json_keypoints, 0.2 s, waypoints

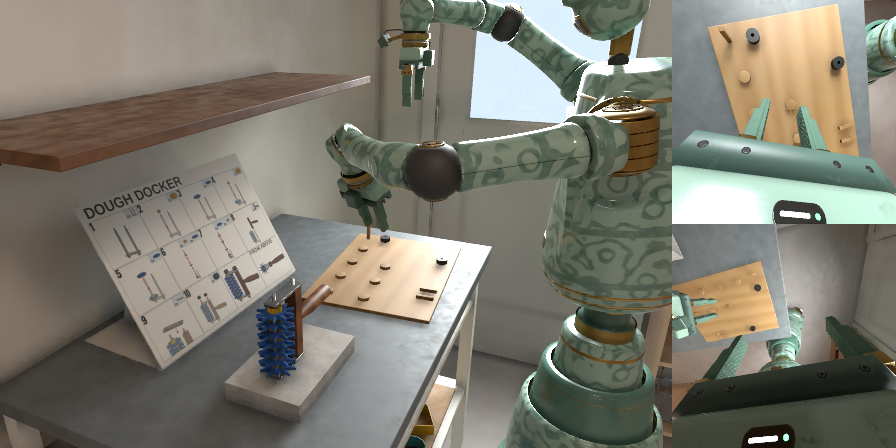R 495 -120 361, 0 0 -100, 0 -100 0, 110. L 512 120 115, -18 -37 -91, -91 42 1, 38. Base. Camera 179 1216 552, 34 -87 -36, -93 -36 -1
{"right": {"points": [495.4, -120.1, 481.1, 495.3, -55.2, 361.0, 495.3, -185.2, 361.1]}, "left": {"points": [534.0, 164.7, 224.8, 485.5, 132.8, 115.8, 538.4, 108.0, 115.2]}, "base": [0.0, 0.0, 0.000]}

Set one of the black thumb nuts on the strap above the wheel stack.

{"right": {"points": [495.3, -120.2, 481.1, 495.2, -55.2, 361.1, 495.2, -185.2, 361.1]}, "left": {"points": [538.7, 120.4, 203.7, 491.1, 75.2, 99.0, 546.0, 55.3, 99.0]}}
